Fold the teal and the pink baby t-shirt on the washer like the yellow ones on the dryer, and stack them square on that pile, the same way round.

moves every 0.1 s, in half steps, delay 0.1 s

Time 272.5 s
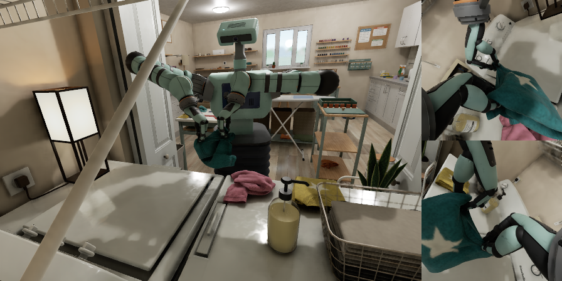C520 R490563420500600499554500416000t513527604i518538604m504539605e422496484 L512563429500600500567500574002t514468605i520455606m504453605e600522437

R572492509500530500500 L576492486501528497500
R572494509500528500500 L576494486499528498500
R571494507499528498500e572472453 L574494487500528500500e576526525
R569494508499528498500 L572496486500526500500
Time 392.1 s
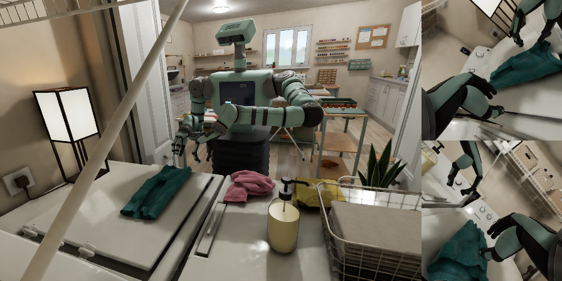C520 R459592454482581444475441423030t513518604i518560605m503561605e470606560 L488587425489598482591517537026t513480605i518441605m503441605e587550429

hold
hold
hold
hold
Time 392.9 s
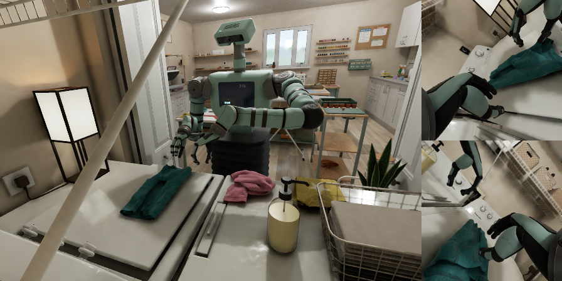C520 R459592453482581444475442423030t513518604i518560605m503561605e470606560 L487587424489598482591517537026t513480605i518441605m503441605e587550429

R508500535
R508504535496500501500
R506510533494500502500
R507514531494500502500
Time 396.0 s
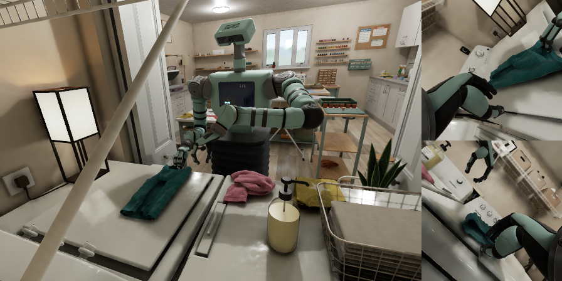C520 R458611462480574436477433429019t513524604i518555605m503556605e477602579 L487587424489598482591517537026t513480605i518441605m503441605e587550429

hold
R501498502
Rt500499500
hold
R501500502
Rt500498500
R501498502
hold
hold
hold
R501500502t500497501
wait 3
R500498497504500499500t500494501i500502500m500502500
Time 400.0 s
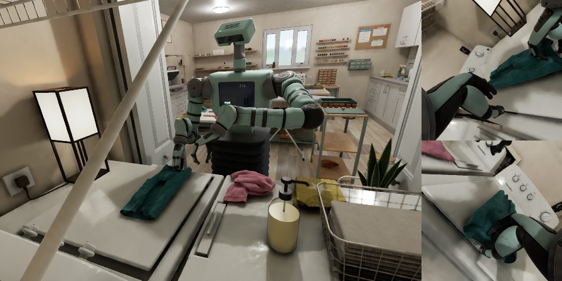C520 R458612458498600494470494405023t513522605i518557605m503557605e462605548 L487587424489598482591517537026t513480605i518441605m503441605e587550429

hold
R501502502
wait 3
R500500500t500505500i500495500m500496500
hold
R500502500t500505500i500495500m500496500
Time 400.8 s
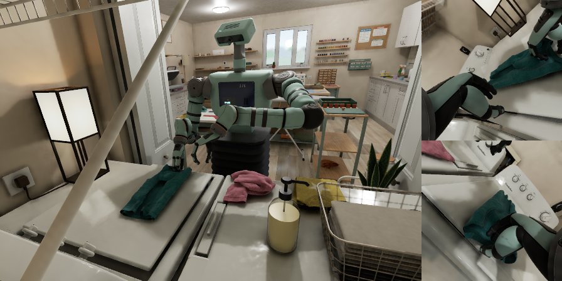C520 R458612458498600494470494405020t513523605i518555605m503556605e462605548 L487587424489598482591517537026t513480605i518441605m503441605e587550429

R500502497t500500499i500495500m500496501
Ri500495500m500496500
R499502496t500501499i500494500m500495500
Ri500494500m500495500
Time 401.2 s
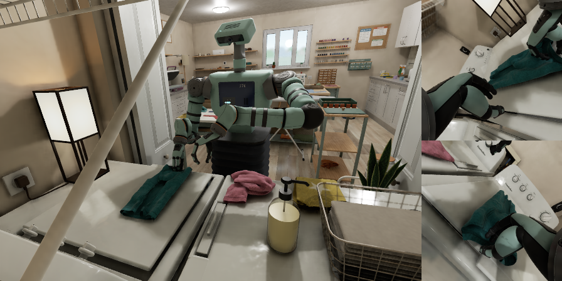C520 R458612457498600494470494405017t513521605i518550606m503551605e462605547 L487587424489598482591517537026t513480605i518441605m503441605e587550429

R499502498t500502500i500494500m500495500
R499502498i500493499m500495500
R499502498i500493499m500495500
R499502498i500494498m500495500
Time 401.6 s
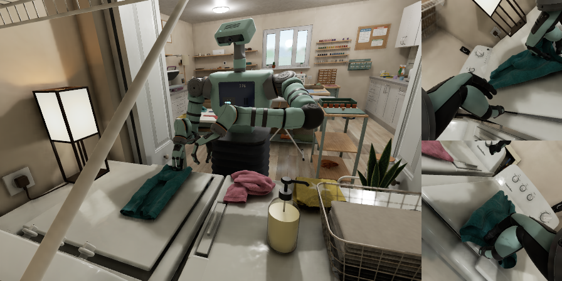C520 R458612457498600494470494405012t512519605i518543606m503545605e462605546 L487587424489598482591517537026t513480605i518441605m503441605e587550429

R499500498m500495500
R499502498t501510498i500498499m500499499
R499502498500500500500t501514497i500498499m500498498
Rt501516497i500498499
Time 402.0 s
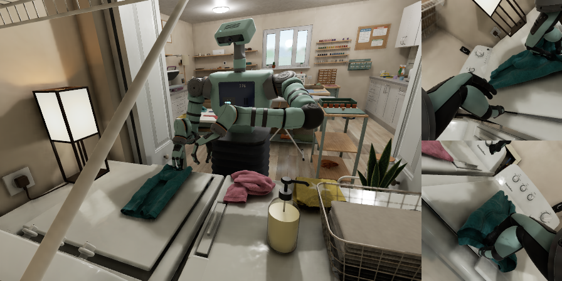C520 R458612456498600495470495405007t513518605i517535603m503540605e462605545 L487587424489598482591517537026t513480605i518441605m503441605e587550429

hold
Rt501513497i500499500m500499500 L500498500
Rt501514497i499498499m500498500
Rt501514496i499497498
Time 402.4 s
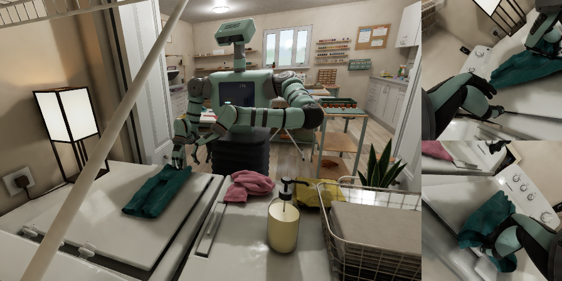C520 R458612456498600495470495405000t512524604i518535603m503539604e462605545 L487587424489598482591517537026t513480605i518441605m503441605e587550429

Rt502515496i499495497m500498499
Rt502515496i499493497m500498499
Rt502516495m501497499
Rt502516495i497492496
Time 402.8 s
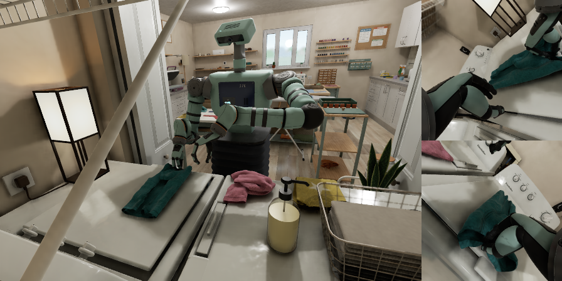C520 R458612456498600495470495405000t512527604i519537604m503537604e462605545 L487587424489598482591517537026t513480605i518441605m503441605e587550429

Rt502517494m501496498
Rt502518494i497491496
Rt502519493i497490495
Rt503520492i497489494m499495497
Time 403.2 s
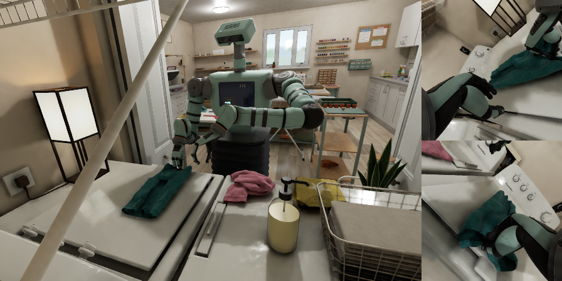C520 R458612456498600495470495405000t512527604i518536603m505537604e462605545 L487587424489598482591517537026t513480605i518441605m503441605e587550429

Rt503521492i498488494
R500498503t503522491m499495497
R498496501t504523491i498487493m500494497
R500494500t504524490m501494497
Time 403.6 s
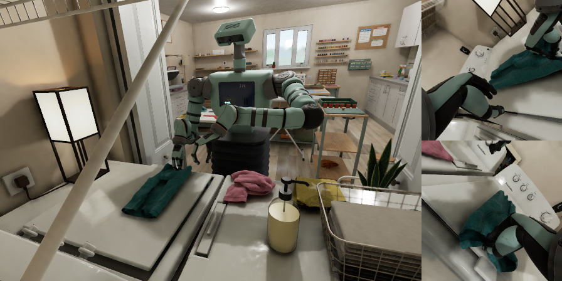C520 R458612456498600495470495405000t511528604i517536603m503537604e462605545 L487587424489598482591517537026t513480605i518441605m503441605e587550429

R501492502
R501486502
R503482500
R502482499i498487492
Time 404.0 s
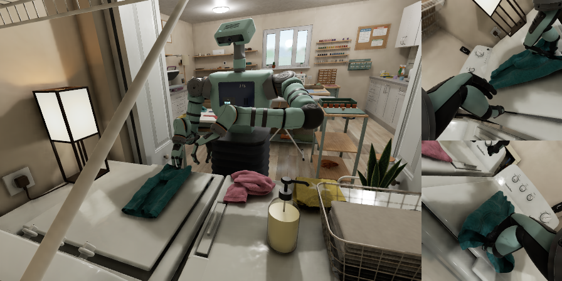C520 R457611456498600495470494405000t511528604i517536603m504537604e462605544 L487587424489598482591517537026t513480605i518441605m503441605e587550429

R500484500t504524490
R500484500e491498489
R502482499e486496488
R502482499e491496489
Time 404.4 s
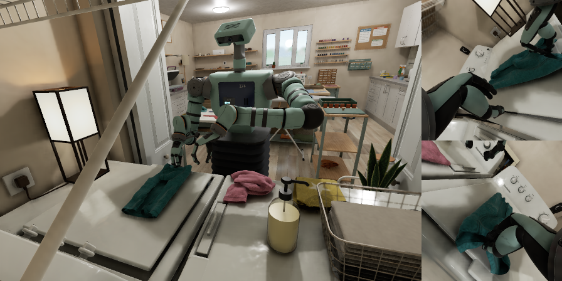C520 R457608455498600495470494405000t511529604i517537604m504537604e462605542 L487587424489598482591517537026t513480605i518441605m503441605e587550429

R500484500
R501490502
hold
hold
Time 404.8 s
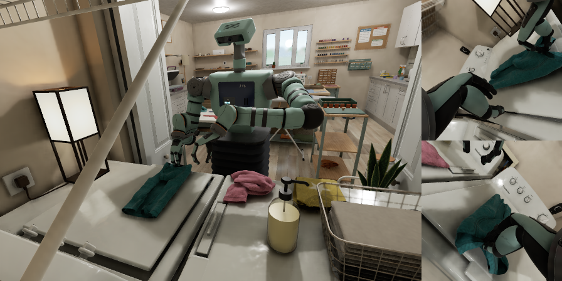C520 R457605455498600495470494405000t511529604i517537604m504537604e461604540 L487587424489598482591517537026t513480605i518441605m503441605e587550429

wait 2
R502488499
R500478497498500501500
R500472497e487494484
R499470496498500501500e481492482
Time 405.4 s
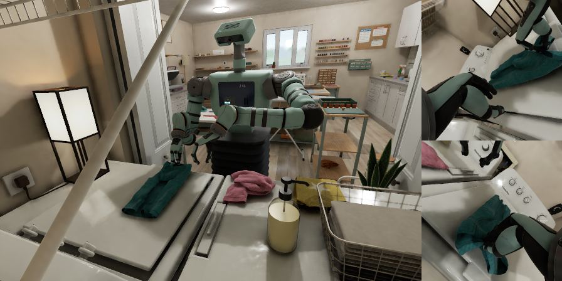C520 R457603454498600494470494405000t511529604i517537604m504537604e461604539 L487587424489598482591517537026t513480605i518441605m503441605e587550429

R499468493496500501500e480490478
R500464490e484492474
R497462487496502501500
R496462485
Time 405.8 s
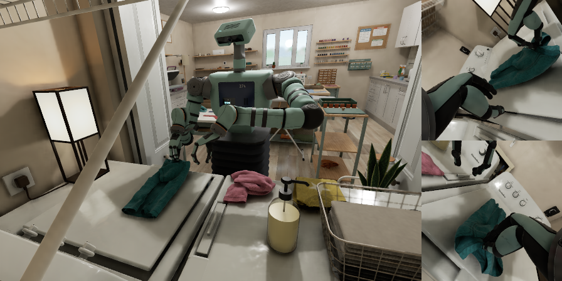C520 R457597452498600492470492405000t511529604i517537604m504537604e457602534 L487587424489598482591517537026t513480605i518441605m503441605e587550429

R498460481
R497458477501500502500e487480452
R494458474503500500500e473472450
R490458472504500499500e480470447
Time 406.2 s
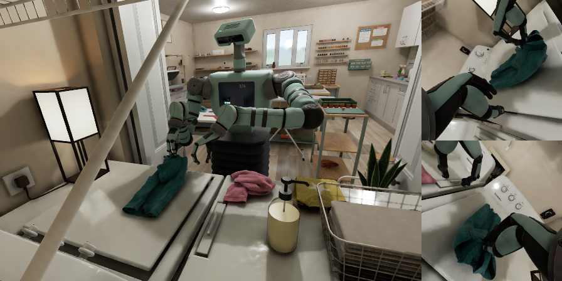C520 R456589448497600491470491405000t511529604i517537604m504537604e456599525 L487587424489598482591517537026t513480605i518441605m503441605e587550429

R489460468e490472446
R490466465502500499500e481468454
R491474466504500499500e468464464
R491480469506500498500e474466467
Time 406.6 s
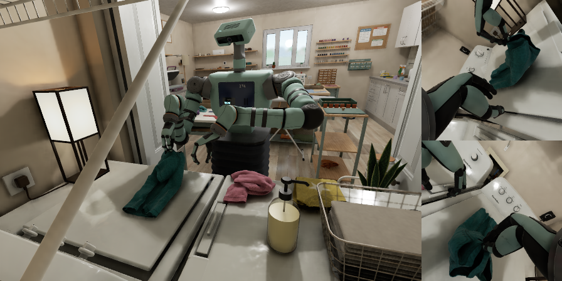C520 R453581440498600494469494405000t511529604i517537604m504537604e453593514 L487587424489598482591517537026t513480605i518441605m503441605e587550429

R489484470506500498500
R489488470506500498500
R492490471506500498500
R493490472504500499500
